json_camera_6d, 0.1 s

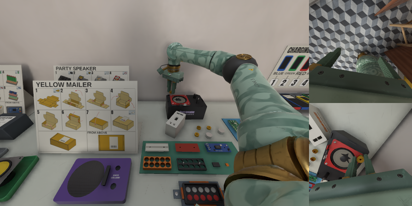R 98 -72 671, -1 83 56, -70 -40 59, 21. L -415 591 243, 0 83 56, 59 -45 67, 110. Base. Head -44 34. Camera 1266, 0 -83 -56
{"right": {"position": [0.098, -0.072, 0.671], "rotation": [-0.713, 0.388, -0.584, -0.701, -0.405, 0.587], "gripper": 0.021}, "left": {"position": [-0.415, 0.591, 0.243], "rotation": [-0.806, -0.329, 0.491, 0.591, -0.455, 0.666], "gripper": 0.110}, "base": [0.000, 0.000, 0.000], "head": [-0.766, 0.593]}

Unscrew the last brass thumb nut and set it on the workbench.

{"right": {"position": [0.074, -0.070, 0.661], "rotation": [-0.781, 0.346, -0.519, -0.624, -0.444, 0.643], "gripper": 0.014}, "left": {"position": [-0.415, 0.591, 0.243], "rotation": [-0.806, -0.329, 0.491, 0.591, -0.455, 0.666], "gripper": 0.110}, "base": [0.000, 0.000, 0.000], "head": [-0.766, 0.593]}
